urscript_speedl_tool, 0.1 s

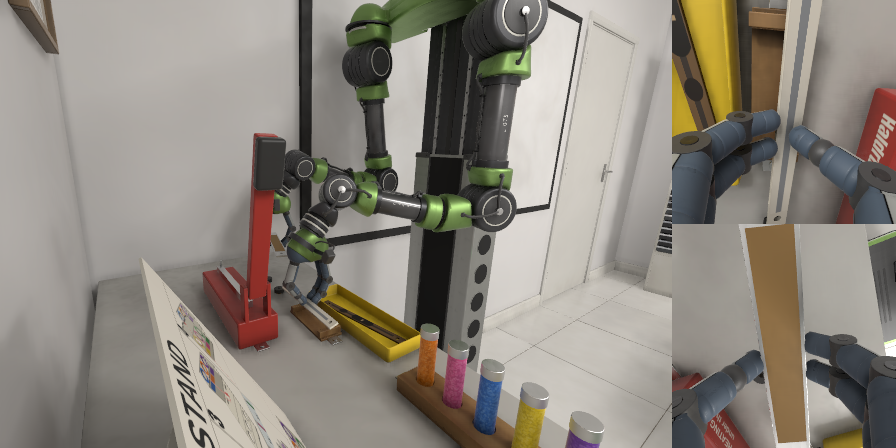R -171 278 930, 0 100 0, 95 -1 31, 27, tips 0 -22 145, 12 22 146, -12 21 146. L -54 321 657, 0 100 0, -84 0 -54, 7, tips 0 12 144, 12 -11 145, -12 -11 145. Base. Camera 1176, 1 23 97, 100 -2 0

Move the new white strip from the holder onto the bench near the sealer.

speedl(in_tool([0.000, 0.000, 0.000, 0.00, 0.00, 0.00]), a=5) # right
rq_move(231) # right
set_thumb([0.000, 0.000, 0.000]) # right
set_index([0.000, 0.000, 0.000]) # right
set_middle([0.000, 0.000, 0.000]) # right
speedl(in_tool([-0.201, 0.072, -0.092, 0.00, 0.00, 0.00]), a=5) # left
rq_move(255) # left
set_thumb([0.000, -0.016, -0.006]) # left
set_index([0.000, 0.000, 0.000]) # left
set_middle([0.000, 0.000, 0.000]) # left
set_base([0.000, 0.000, 0.00])
